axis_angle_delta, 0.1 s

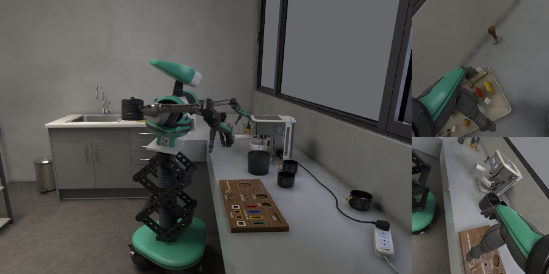R 330 -422 1042, 0 0 -100, 51 86 0, 96, tips 15 -12 123, 21 106 124, 4 106 125, -13 107 122, -28 104 102. L 477 674 923, 3 0 -100, -99 12 -3, 96, tips 15 22 117, 21 -116 118, 4 -116 120, -12 -117 116, -28 -113 96. Base. Camera 408 -1591 1395, -11 96 -25, 99 12 1

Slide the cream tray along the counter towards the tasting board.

right position: 0.0 0.0 0.0; thumb: 0.0 0.0 0.0; index: 0.0 0.0 0.0; ring: 0.0 0.0 0.0
left position: 0.0 0.0 -2.2; rotation: 0.76 -0.55 0.35 0.1; gripper: 9.5; thumb: 0.0 0.0 0.0; index: 0.0 0.0 0.0; ring: 0.0 0.0 0.0; little: -0.1 -0.2 -0.1
base: 0.0 0.0 0.0
